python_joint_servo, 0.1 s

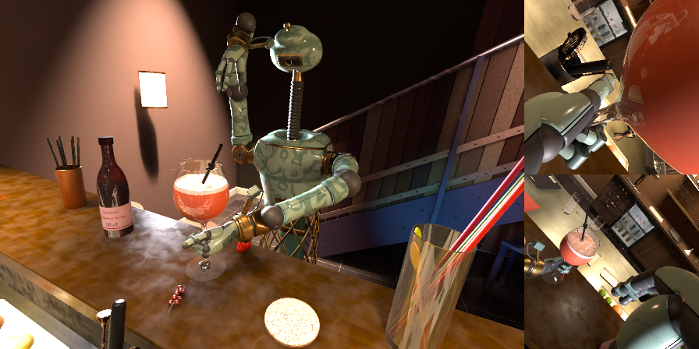R joints 170 7 62 36 -48 -112 27, 311 -110 397, 0 0 -100, 100 0 0, 81, tips 13 -10 103, 18 89 104, 3 90 105. L joints 96 13 64 66 144 -15 -97, 592 -70 114, 28 -94 18, -87 -18 46, 0, tips 53 -81 66, 19 -38 52, 4 -38 45. Torso joints 781. Camera 934 243 388, -88 -36 -31, -39 92 5
right.servo_j([2.966, 0.119, 1.081, 0.632, -0.837, -1.961, 0.475])
right.gripper.move(0.081)
right.move_thumb(0.013, -0.010, 0.103)
right.move_index(0.018, 0.089, 0.104)
right.move_middle(0.003, 0.090, 0.105)
left.servo_j([1.682, 0.220, 1.125, 1.159, 2.506, -0.256, -1.698])
left.gripper.move(0.000)
left.move_thumb(0.053, -0.081, 0.066)
left.move_index(0.019, -0.038, 0.052)
left.move_middle(0.004, -0.038, 0.045)
torso.move(0.781)

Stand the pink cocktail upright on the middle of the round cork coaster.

right.servo_j([2.969, 0.121, 1.082, 0.638, -0.836, -1.960, 0.478])
left.servo_j([1.649, 0.369, 1.209, 1.225, 2.362, -0.183, -1.668])
left.move_thumb(0.054, -0.080, 0.067)
left.move_index(0.020, -0.039, 0.047)
left.move_middle(0.004, -0.041, 0.043)
